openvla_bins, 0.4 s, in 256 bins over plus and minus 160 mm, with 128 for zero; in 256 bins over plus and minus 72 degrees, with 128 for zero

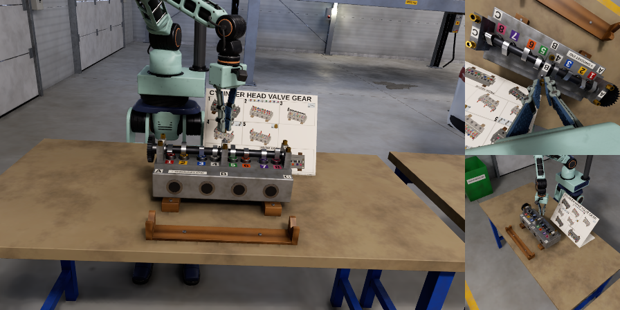R -24 -92 1120, -7 91 40, -72 23 -65, 12. Base. Camera 1387, 7 -92 -39

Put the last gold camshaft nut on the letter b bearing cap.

130 137 130 128 123 126 12 128 128 128
